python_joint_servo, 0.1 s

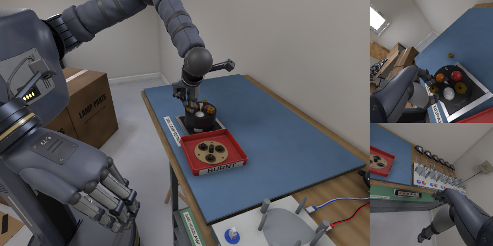R joints 69 70 -44 136 70 -95 58, 430 -263 207, 0 0 -100, 100 0 0, 96, tips 15 -12 123, 21 106 124, 4 106 125, -13 107 122, -28 104 102. L joints 116 18 -131 89 114 -97 173, 502 196 106, 0 -1 -100, 46 -89 1, 28, tips 15 -26 124, 23 -68 125, 6 -68 126, -10 -40 66, -22 -39 59. Torso joints 692. Base. Camera 595 -431 497, -14 79 -59, 98 18 1
right.servo_j([1.196, 1.215, -0.776, 2.378, 1.222, -1.658, 1.013])
right.gripper.move(0.096)
right.move_thumb(0.015, -0.012, 0.123)
right.move_index(0.021, 0.106, 0.124)
right.move_middle(0.004, 0.106, 0.125)
right.move_ring(-0.013, 0.107, 0.122)
right.move_little(-0.028, 0.104, 0.102)
left.servo_j([2.031, 0.313, -2.290, 1.557, 1.996, -1.701, 3.012])
left.gripper.move(0.028)
left.move_thumb(0.015, -0.026, 0.124)
left.move_index(0.023, -0.068, 0.125)
left.move_middle(0.006, -0.068, 0.126)
left.move_ring(-0.010, -0.040, 0.066)
left.move_little(-0.022, -0.039, 0.059)
torso.move(0.692)
base.move(0.000, 0.000, 0.000)

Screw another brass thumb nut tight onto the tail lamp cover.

right.servo_j([1.197, 1.212, -0.776, 2.378, 1.222, -1.660, 1.014])
left.servo_j([2.030, 0.315, -2.289, 1.558, 1.991, -1.704, 3.009])
left.gripper.move(0.027)
left.move_thumb(0.016, -0.026, 0.124)
left.move_middle(0.007, -0.068, 0.125)
left.move_little(-0.021, -0.039, 0.060)
